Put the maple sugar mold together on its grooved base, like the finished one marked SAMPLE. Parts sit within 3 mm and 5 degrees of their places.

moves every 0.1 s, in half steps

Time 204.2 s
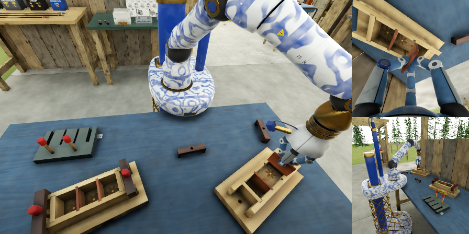C546 R587604314501600502582498557002t500489646i506506644m495506644e529514364

R499514502
R499504502
hold
hold
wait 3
R500504500497500505500
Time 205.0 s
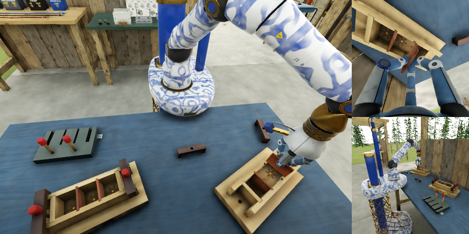C546 R586605314501600502583498556002t500489646i506506644m495506644e529514364

R503510500494500508500
R504514501494500508500i485489489
R500514500494500505500
R500512500
R499510502499500502500
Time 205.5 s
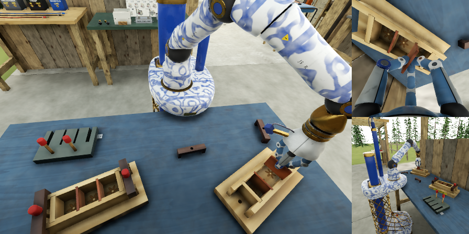C546 R587609314496600497582505556002t500489646i506506644m495506644e533515365

R500506500
R500502500
hold
hold
hold
R500512500
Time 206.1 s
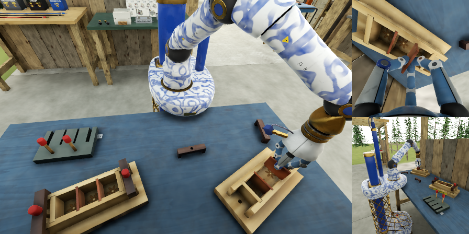C546 R587610314495600497582506556002t500489646i506506644m495506644e533515364

R500526500
R500538500
R500546500
R500538500
R499524502
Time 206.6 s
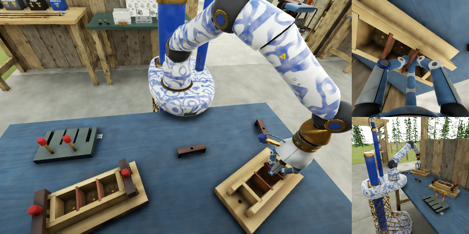C546 R587620314495600497582506556002t500489646i506506644m495505644e535519362

R499510502
hold
R500500500
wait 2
R500502500t500508496i492494495m508494495
R500504500t500499500i499500500m501500500
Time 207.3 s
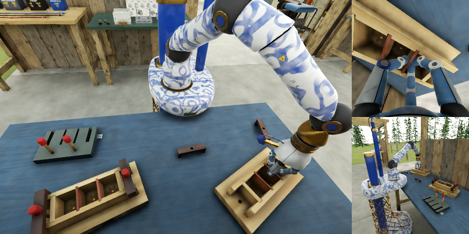C546 R587621314495600497582506556002t500488646i506506644m494506644e535520361

Ri501500500m499500500
Rt500499500i501501500m499501500
Rt500499499i502501499m498501499
Rt500498499
hold
hold
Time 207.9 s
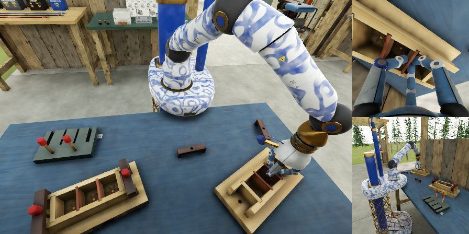C546 R587622314495600497582506556008t500485646i508507643m492507644e535520361

R500486500t500497501i504502501m496502501
R499470502500502500500t500495501i509503502m493503502
R502460511500504500500t500495501i508503502m492503502
R509458526500508500500i506502502m493502502
R520466551501518498500
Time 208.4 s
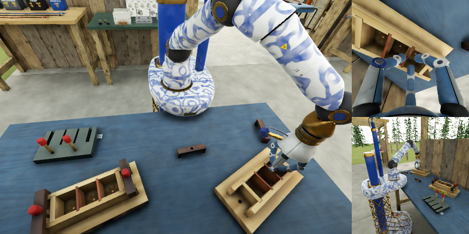C546 R588614317495600497584506553022t500480647i516510646m484510646e534515365

R529478577501526498500t500497500i504501501m496501501
R537488597502532497500t500492500i508504500m492504500
R541496609502536497500t500488500i511506500m489506500
R541500612502538497500t500491500m491505500
R540504614502538497500
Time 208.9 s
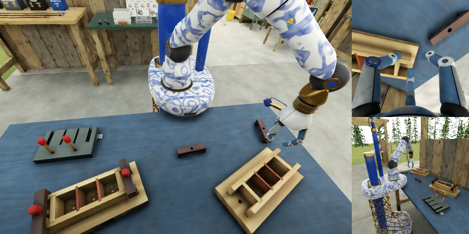C546 R598611344498600498597503525045t500469647i526515646m474515647e539506378

R539514611502536497500
R538524602502534497500
R530536580501528498500
R520546555503520500500
R511542530503510500500
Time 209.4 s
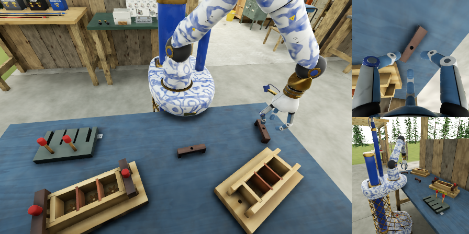C546 R607619368499600499600501496049t500468647i528516646m472516647e548505387

R504530512501504498500
R500514503
hold
hold
hold
hold
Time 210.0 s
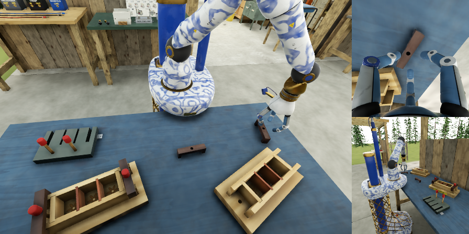C546 R608623370500600500600500494049t500468647i528516646m472516647e550506386

R497510500500498500500
R497520500
R500528500500498500500
R500532500
R499530502
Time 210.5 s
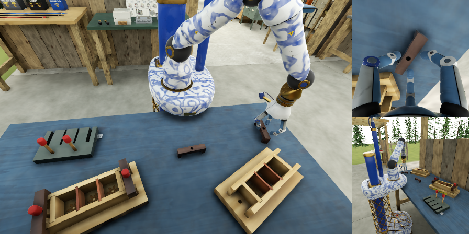C546 R607630370500600500600500496049t500468647i528516646m472516647e552509385

R500520500t500503500i498499500m502499500
R500512500t500508500i493496500m507496500
R498506499t500512500i490494500m510494500
Rt500510500i490494500m510494500
R500500500t500502500i496498500m505497500
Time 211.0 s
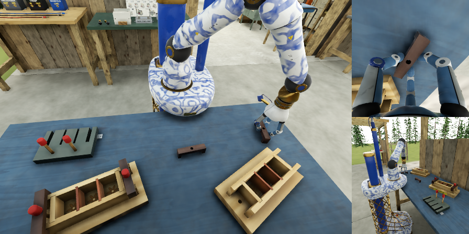C546 R607633370500600500600500496032t500476648i520513647m480513647e554511384

Rt500499499i496497499m499500499
Rt500506498m504496498
Rt500510496i494494496m508494496
Rt500513495i491493495m511492495
R500496500i491492495
